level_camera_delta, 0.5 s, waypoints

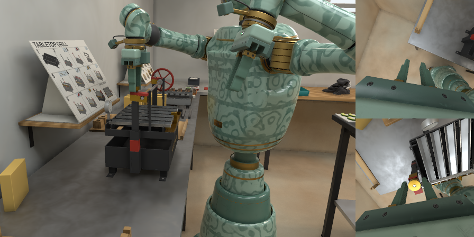R -134 155 934, -1 100 -1, 21 1 98, 38. L 123 93 620, -34 93 -15, -9 13 99, 28. Base. Camera 484, 1 27 96, 100 -3 0

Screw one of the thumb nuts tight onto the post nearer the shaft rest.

R500498499501379501500 L500500500 B500500500
